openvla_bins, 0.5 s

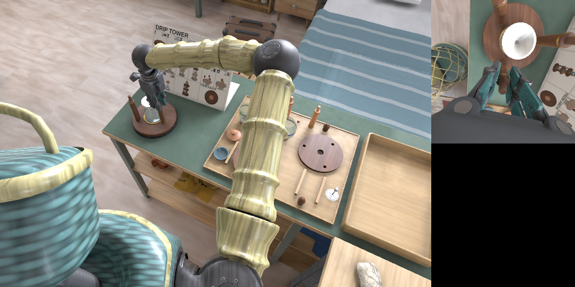R -234 -165 1175, 3 55 83, 52 -72 46, 21. Camera 1065, -2 -55 -84

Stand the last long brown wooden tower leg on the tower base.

128 134 139 128 128 128 0
